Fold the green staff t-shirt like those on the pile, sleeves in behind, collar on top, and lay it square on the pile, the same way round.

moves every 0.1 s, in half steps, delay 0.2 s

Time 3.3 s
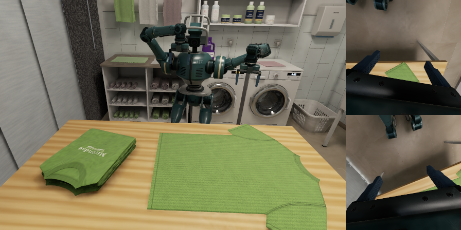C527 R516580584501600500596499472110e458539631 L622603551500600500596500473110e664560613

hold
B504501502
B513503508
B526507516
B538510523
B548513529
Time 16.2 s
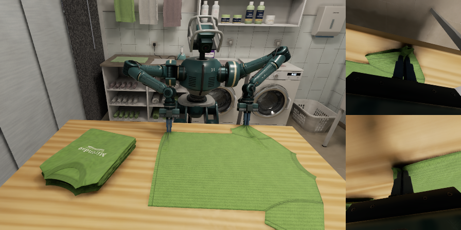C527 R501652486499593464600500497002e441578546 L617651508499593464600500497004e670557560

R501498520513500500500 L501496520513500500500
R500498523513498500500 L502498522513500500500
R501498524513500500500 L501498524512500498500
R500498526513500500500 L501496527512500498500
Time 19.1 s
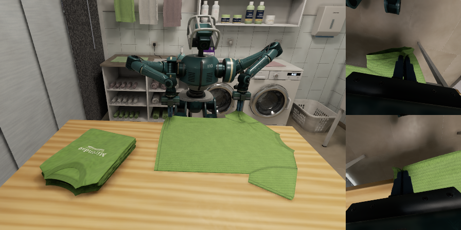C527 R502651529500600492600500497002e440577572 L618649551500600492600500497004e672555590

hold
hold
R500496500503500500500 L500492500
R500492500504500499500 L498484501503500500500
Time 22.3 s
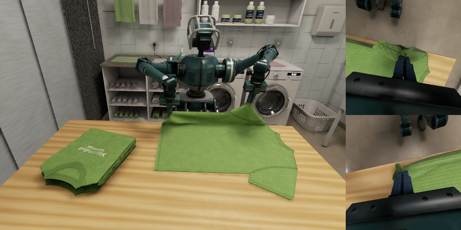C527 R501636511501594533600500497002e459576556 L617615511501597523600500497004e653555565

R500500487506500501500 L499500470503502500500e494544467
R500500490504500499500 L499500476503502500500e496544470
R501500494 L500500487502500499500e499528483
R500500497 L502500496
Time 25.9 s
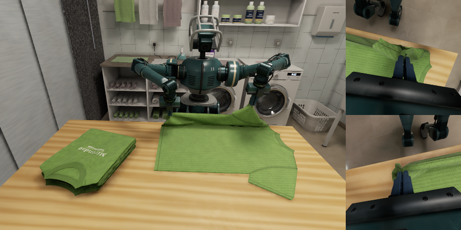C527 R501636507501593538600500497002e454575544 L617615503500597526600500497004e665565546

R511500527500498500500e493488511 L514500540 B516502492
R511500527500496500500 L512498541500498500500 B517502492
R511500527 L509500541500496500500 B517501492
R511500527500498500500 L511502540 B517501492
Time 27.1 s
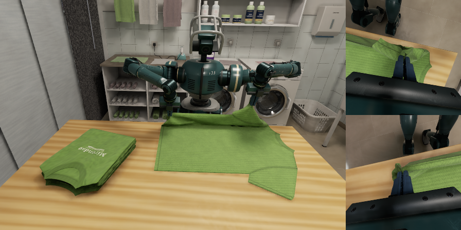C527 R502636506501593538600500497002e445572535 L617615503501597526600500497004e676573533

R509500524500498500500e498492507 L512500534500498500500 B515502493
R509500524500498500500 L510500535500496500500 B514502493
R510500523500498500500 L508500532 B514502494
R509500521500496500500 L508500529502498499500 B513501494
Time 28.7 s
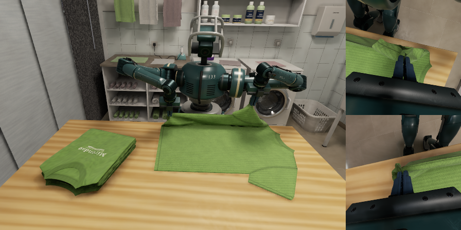C527 R502636506501593537600500497002e438570525 L617615503501597526600500497004e680588518

hold
R501500502
hold
hold
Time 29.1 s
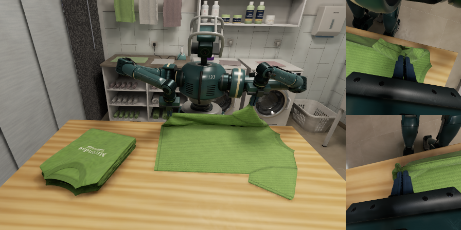C527 R501636506501593537600500497002e438570524 L617615502501597526600500498004e680589517

hold
R499500498502500499500 L499500493
R500500497504500499500 L500500487503500500500
R499500493 L499502480506502501500
R500500490504500499500 L499502476506502501500
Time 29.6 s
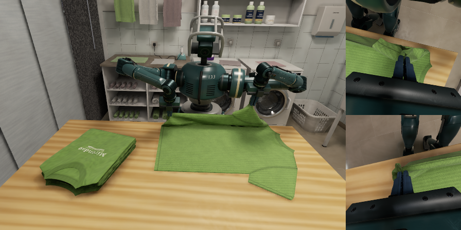C527 R501636506501593538600500497002e438571524 L617615502501597526600500498004e680589517

R500500487506500501500 L498502471506500498500
R500502487506500501500 L498504468506500498500
R499502486506500501500 L500506467507500499500
R499504486507500499500 L500506467508500501500
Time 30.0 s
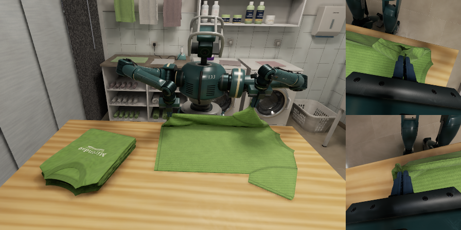C527 R501636504501591541600500497002e439571522 L617616497501595531600500497004e679585515

R500504484507500499500 L498508466507500499500
R499504483507500499500 L499510463507500499500
R499504483507500499500 L499512463507500499500
R500506484507500499500 L499512463508500501500
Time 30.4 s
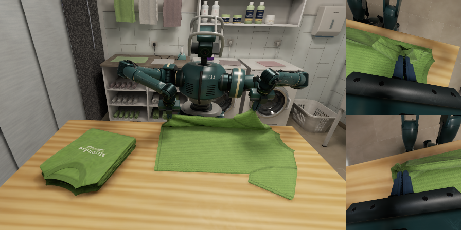C527 R501637501501589546600500497002e441573519 L616617489501593536600500497004e676581511

R500506484507500499500 L499514463508500501500
R499506483507500499500 L499516463507500499500
R499506483507500499500 L500520464509500498500
R498508484507500499500 L498520466510500500500
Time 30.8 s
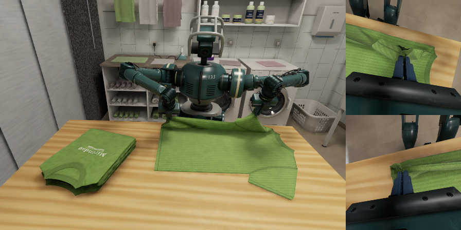C527 R501638498502586550600500497002e443575516 L616619482501591542600500497004e673577506

R500510484508500501500 L498522466508500501500
R500508484508500501500 L500524467507500499500e473476476
R499508486507500499500 L499524470509500498500e467468475
R498510488507500499500 L498522471510500500500
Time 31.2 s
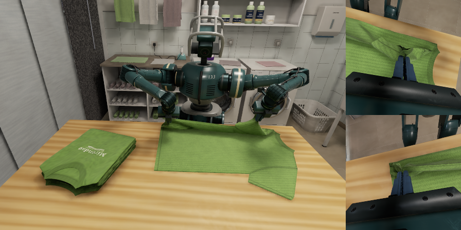C527 R501640494502583556600500497002e446577512 L616624473501587549600500497004e668574500

R498510488507500499500e514506486 L499526473508500501500e470490472
R500510487507500499500e516506485 L501526476508500501500e470488475
R501510489507500499500 L500524477507500499500e472494474
R500512490507500499500 L499526480507500499500e477502475
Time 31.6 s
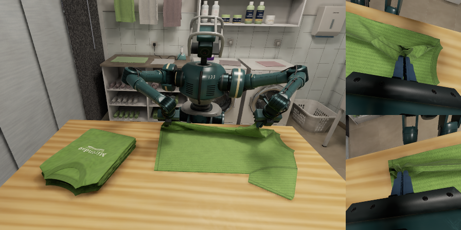C527 R501642491502579561600500497002e449579509 L616630467501583555600500497004e661569494

R498510491507498499500 L499526483507500499500e473498476
R499510493506500501500 L499526486507500499500e470494475
R499510493506500501500 L500524487507500499500e474500477
R499508493506500501500 L501522489507500499500
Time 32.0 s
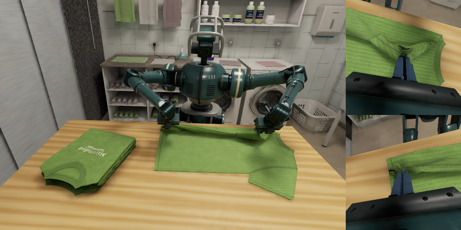C527 R501644488502576565600500497002e451582506 L616636462501580560600500497004e655569488

R501508494506500501500 L500522490507500499500
R502508496504500499500 L499520493
R499508496504500499500 L501518494504500499500
R499506496504500499500 L499514496504500499500
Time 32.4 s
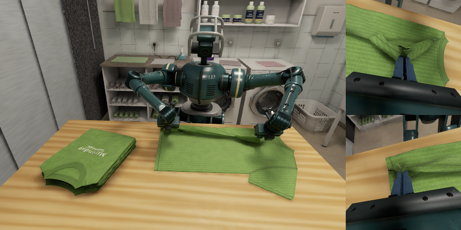C527 R501646487502573569600500497002e454584504 L616641460502576565600500497004e651570483

L499508496
hold
hold
hold
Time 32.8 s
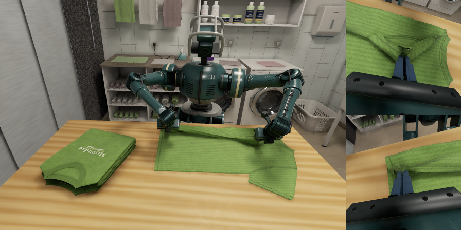C527 R501648486502571571600500497002e455585503 L615644459502575567600500497004e649572481

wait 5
R500502503 L500502503503500500500
R500502503501500502500 L501504504
R500504503503500500500 L499506506
L501506507503502500500
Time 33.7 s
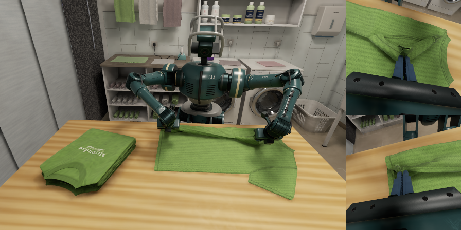C527 R501648486502571571600500497002e455585503 L616644459502574567600500498004e649572481

R500504503502500499500 L501506507
R500504503503500500500 L501508507503500500500
R500504503 L502508509504500499500
R500504503503500500500 L500508510504500499500
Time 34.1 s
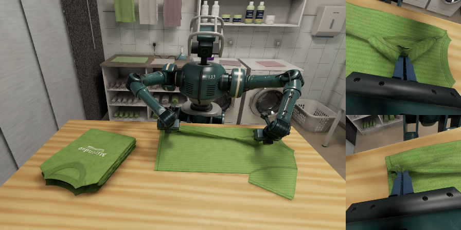C527 R501648487502570572600500497002e455586503 L616645460502573568600500497004e649572481

R498504504 L499508508503500500500
R500504503503500500500 L501508507503500500500
R500504503 L501506507503500500500
R500504503 L499506506503500500500
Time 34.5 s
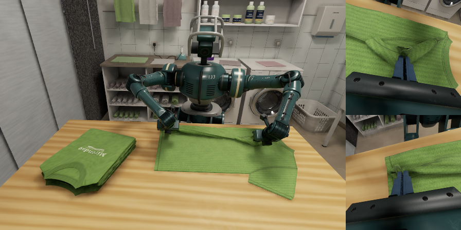C527 R501649488502568573600500497002e455587503 L616647462502571570600500497004e649573481

R500504503502500499500 L499504506
R498504501 L501504504502500499500
hold
hold
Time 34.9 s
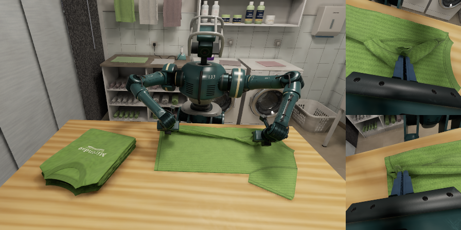C527 R501650488502567574600500497002e455588503 L616648464502570572600500497004e649574481

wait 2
L499500496
R499500496 L499500493498500501500
R499500493 L500498490
R499500493 L498498488497500500500
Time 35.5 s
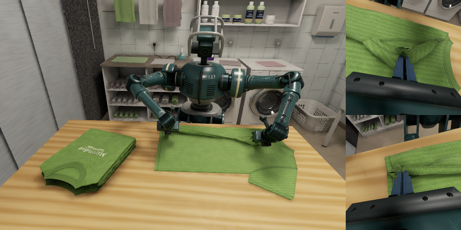C527 R500650488502567574600500497002e455588503 L616649463502569572600500497004e649574480

R498500494 L498498488497500500500
R498500494498500501500 L500498487496500501500
R499500493 L500498487496500501500
R499498493 L500498487497502500500
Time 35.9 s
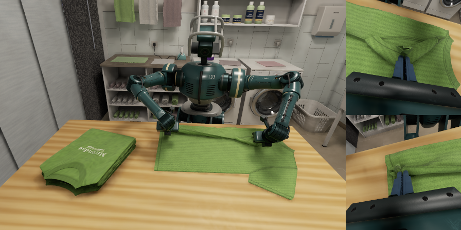C527 R500650487502567574600500497002e455588502 L615648461502571571600500497004e648574480

R499500496 L498498488497502500500
R499500496 L498498491497500500500
hold
L502500499
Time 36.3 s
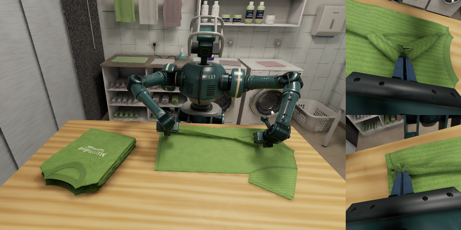C527 R500650485502568574600501497002e456588502 L615648458502573569600501497004e647574479

hold
hold
R500500500497500500538 L500500500500500500536
R499500498 L500500500499500498500
R499494493494498499500 L499496493496500498500
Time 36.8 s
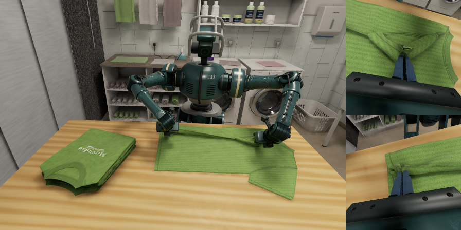C527 R500650485502568574600500497002e456589502 L616648458502573568600500497004e647574479

R499490486492498499500 L499490486493500501500
R499486483490500500500 L501486482490500500500
R499484480487502500500 L499484480490500500500
R500480477484500500500 L498482478487500500500
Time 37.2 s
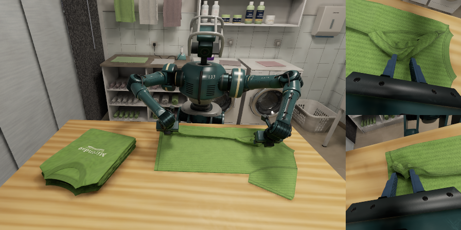C527 R500649483502572570600500498036e456587502 L615646456502576565600500497037e647573479

R500480477484500500500 L500480477486500501500
R500478477483500501500e499470508 L500478477483500501500
R500476477481500502500 L498478478483500501500
R501474479478500502500 L499476480482500499500
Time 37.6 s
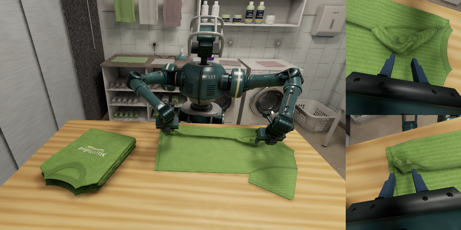C527 R500645479502578563600499497040e455584503 L615643452502581559600500497040e647570481

R498474478477500500500 L499474480482500499500
R498474478479500499500 L498472478480500501500
R498474478480500501500 L498474478481500502500
R501474479478500502500 L501474482481500502500
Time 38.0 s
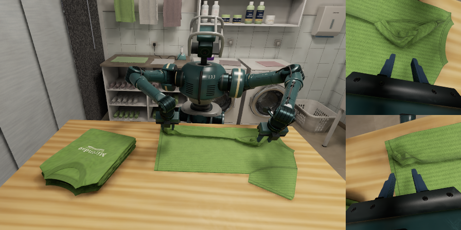C527 R499639473501588548600500497040e454577506 L615636446502589545600499497040e649567484

R499472480478500502500 L499474483482500499500
R499474483480500501500 L499474486482500499500
R499476486482500499500 L499476486483500501500
R500476487483500501500 L500478487486500501500
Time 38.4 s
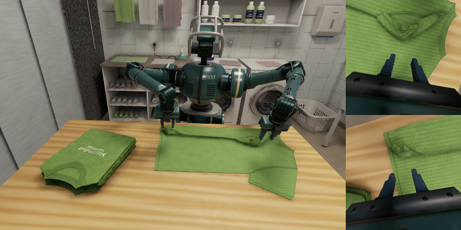C527 R499633469501594533600500497040e453573509 L615631442501595532600499497040e651563488

R500478490484500500500 L500478490487500500500
R500482490487500500500 L499480493487500500500
R499484493490500500500 L501484494490500500500
R500490497493500501500 L500492497
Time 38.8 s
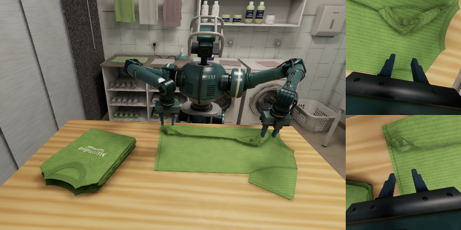C527 R499628466501598522600500497040e451569512 L615626440501597522600500497040e653561491

L499498498498500501500
L500500500
hold
hold
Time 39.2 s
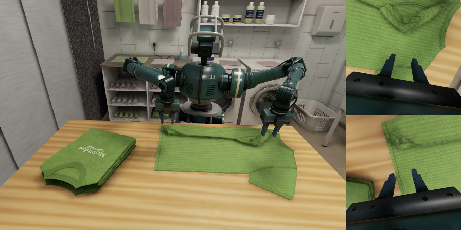C527 R499626465500599517600500497040e450568513 L615624439500598517600500497040e654560493

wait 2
L504498499
L512494496497498500500
L521490494494494502500
L528488493494492505500
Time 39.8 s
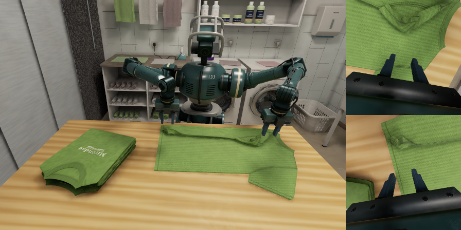C527 R499626465500599517600500497040e450568513 L616624439500598517600500497040e655560493

R502500499 L537486491494492505500e520500522
L544482491491490505500e523500525
L549480491489488506500e529506530
L556480494491488507500e533510535
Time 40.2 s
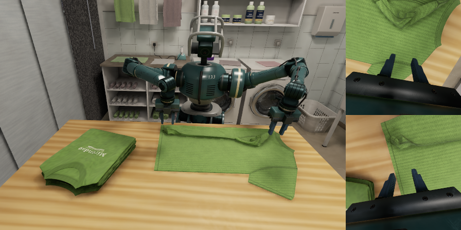C527 R499626465500599517600500497040e450568513 L623621437496599512600503503040e659561497

L562482494489488509500e535514538
L566484496487486510500e538520541
L567488498487484513500e538526541
L567492498487486516500e538532541
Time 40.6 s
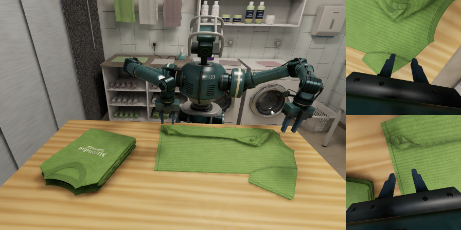C527 R499626465501599517600500497040e450568513 L634617436490599504599509511040e666563504

L566500499487486516500e537540540
L562508502488486517500e534548537
L556516499488488520500e532556534
L546522497488490520500e527560524
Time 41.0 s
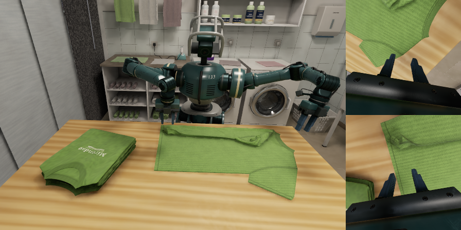C527 R499626465501599517600500497040e450568513 L650616436478597491595524522040e674570513

L535530495489494522500e522568518
L521536491490496523500e516572510
L505542483490500523500e509574498
L489542476487502523500e501576489
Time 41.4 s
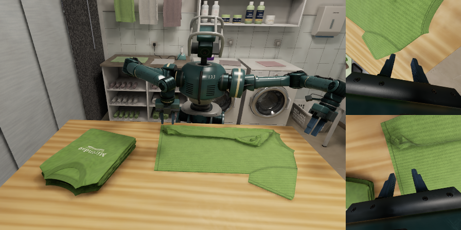C527 R499626465501599517600500497040e450568513 L660621435463591481588541525040e680584519

L472540468487506523500e495580481
L456538461489510522500e485574468
L433530451488514520500e476568453
L418522448486516518500e469558445
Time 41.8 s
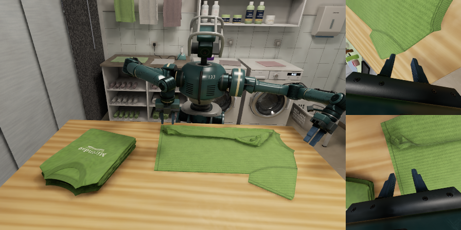C527 R499626465500599517600500497040e450568513 L656630430447581475580558518040e681601518

L409510447485520517500e462548443
L402500447486522511500e457534437
L403494455490520503500e456518435
L415492463495516494500e458506444
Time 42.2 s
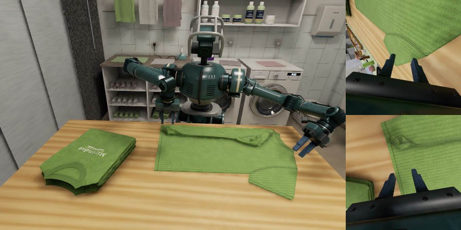C527 R499626465500599517600500497040e450568513 L638634418433571476572569501040e674614506

L434492471498512484500e463490447
L451492477501508476500e470476455
L464490480502504470500e471472460
L472484481501502469500e472464461
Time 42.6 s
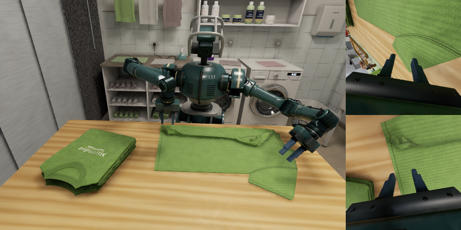C527 R499626465500599517600500497040e450568513 L621633410436575481577563490040e665615493

L481480482499500470500e475464469
L485476481496498470500e477464475
L491472482496498470500e476458473
Re501496502 L495468484495498471500e478458479
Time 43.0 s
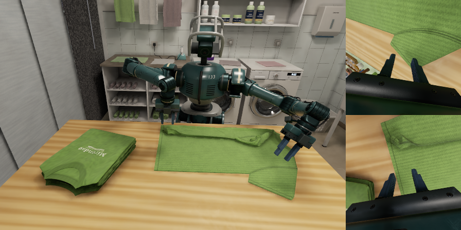C527 R499626465500599517600500497040e450568513 L615629406455588483589544490040e659608485

L498466484493496472500e481462482
L502464486493494475500e482464486
L504464486493494478500e484468490
L506466488492494481500e488464492
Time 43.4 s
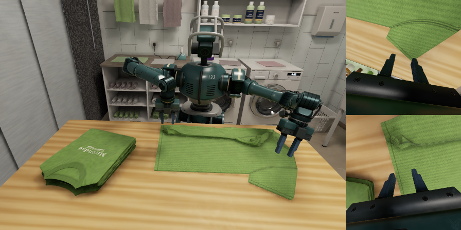C527 R499626465500599517600500498040e450567513 L614622403476594478597523491040e654599480

L505470491494494482500e489472496
L507472492495494484500e489476496
L508476494494494487500e491480495
R500498500 L503478495494496489500e493484498
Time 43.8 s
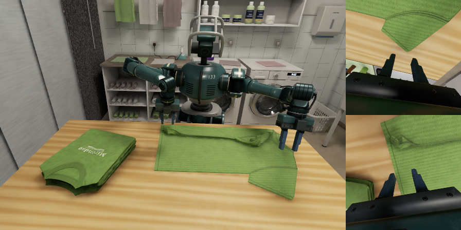C527 R499626465500599517600500497040e450567513 L615615400489596473599509494040e651592478

L503486498497498492500e496490498
L502492499e497492500
hold
hold
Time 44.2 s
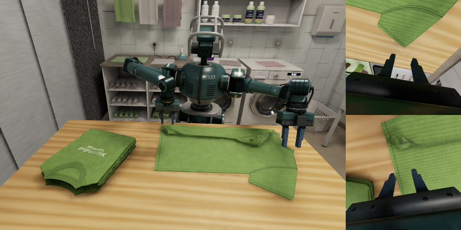C527 R499626465500599517600500498040e450567513 L616611399499595469600500497040e649589477

hold
hold
R498502478497500500500 L501512494
R494502457493500501500 L500524490
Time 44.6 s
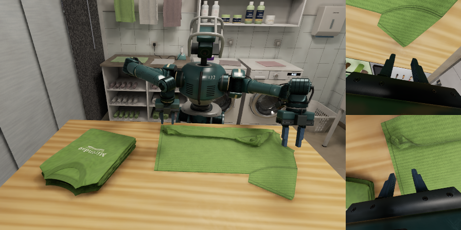C527 R499626465500599517600500497040e450568513 L616610399499595469600500497040e649588477

R494504444490500500500e518500484 L499534486
R494506438487500500497 L499536486
R491508433484500500500 L499542483
R491512431483500501500 L498546481
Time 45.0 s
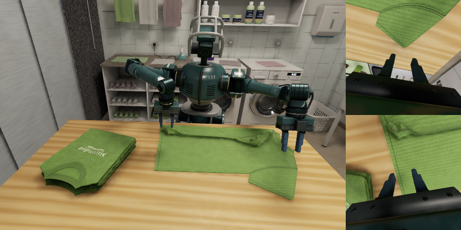C527 R498627457501599512600500497040e453568511 L616615398499595469600500497040e649590477

R493514429483500501500 L498546481499500498500
R494516431483500501500 L499548480
R493520434480500501500 L499552480
R493524437480500501500 L498552478500500500497
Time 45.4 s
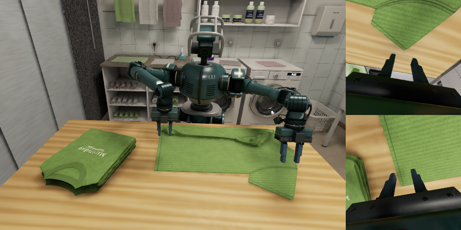C527 R496630440500600499600500498037e457571506 L616626393500595469600500497040e648593476

R492524442483500501500 L498550478
R493528447483500501500 L499550480
R497536454484500500500e511516488 L501548482
R496544460487502500500 L498544481
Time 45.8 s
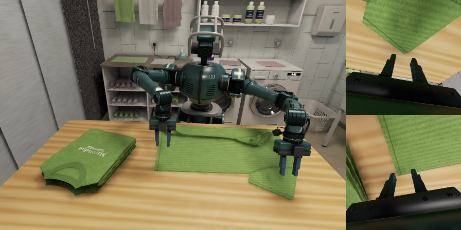C527 R495635427500599486600500498037e461575502 L615637388500595469600500497037e645598474

R498550466488500502500 L496542482
R498554471490500500500 L500538484
R498550478492500499500 L500532487
R499544483493500501500 L498526488
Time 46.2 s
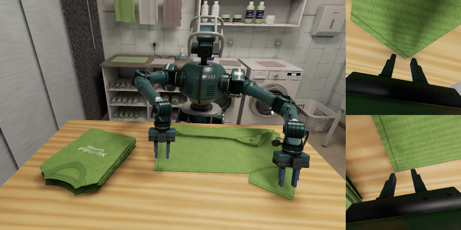C527 R494645419499597477600500498037e463580500 L615647384500595469600500497037e641602472

R500526490 L498514494
hold
hold
hold
